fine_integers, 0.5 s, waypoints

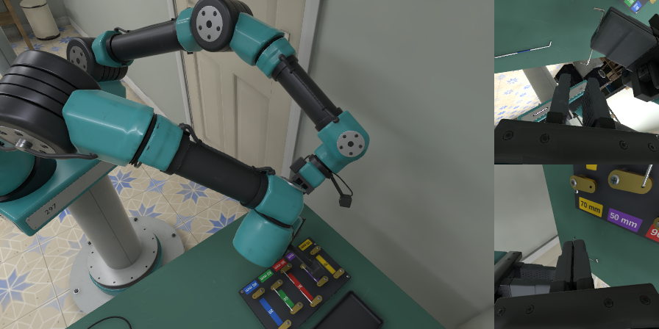R 741 61 59, 10 68 -72, -15 -71 -69, 1. L 701 114 93, -43 -60 -67, 10 -77 63, 19. Camera 827 -322 657, -33 62 -71, 87 49 1
74073,6132,5925,-23712,2244,-546,68,70072,11391,9324,23788,-746,-5928,1867

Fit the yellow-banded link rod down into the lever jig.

74473,6075,5963,-24078,2449,-696,37,68411,16796,9587,28587,-7115,-2824,1867
